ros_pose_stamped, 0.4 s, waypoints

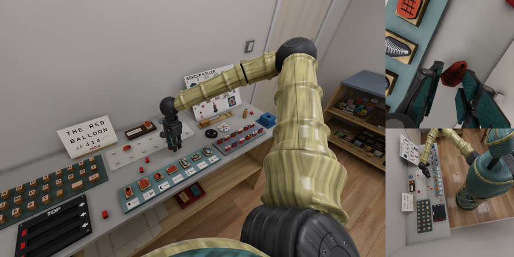R 638 -370 60, -4 0 -100, 100 7 -4, 30. Base. Head -40 40. Camera 116 -55 682, 59 -49 -65, -64 -77 0
pose: {position: {x: 0.6381, y: -0.3698, z: 0.0602}, orientation: {x: -0.681, y: -0.732, z: 0.013, w: 0.015}}
gripper: {position: 0.0297}
base: {forward: 0.0000, left: 0.0000, turn_left: 0.000}
head: {pan: -0.696, tilt: 0.701}

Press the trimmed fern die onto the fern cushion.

pose: {position: {x: 0.5984, y: -0.3670, z: 0.0583}, orientation: {x: -0.826, y: -0.564, z: 0.013, w: 0.008}}
gripper: {position: 0.0233}
